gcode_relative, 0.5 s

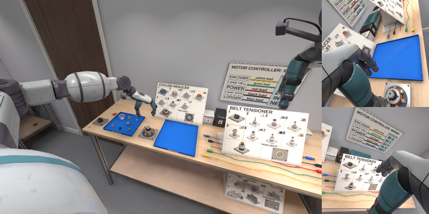R 694 0 482, 0 0 -100, 100 0 0, 119, tips 21 -13 152, 30 130 154, 6 130 155. L 607 587 185, 3 -1 -100, -83 55 -3, 69, tips 21 -13 153, 34 -103 155, 9 -103 154. Camera 155 59 664, 64 56 -53, 66 -75 0

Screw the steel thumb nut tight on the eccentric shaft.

T2 G91 G1 X-16.4 Y0.7 Z10.0 A0.0 B0.0 C0.0 S69.5
